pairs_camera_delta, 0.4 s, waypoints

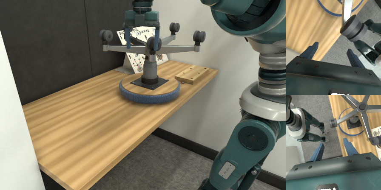R 345 -442 1000, -31 95 4, -80 -28 53, 62. L -3 -181 787, -1 89 45, 97 11 -20, 93. Base. Camera 507, 1 -89 -45

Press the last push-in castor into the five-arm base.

R: position x=+5 y=-6 z=+2 rotation rx=+0.2 ry=+0.5 rz=-0.3 | L: position x=-1 y=+0 z=+0 | base forward=+0 left=+0 turn_left=+0.0
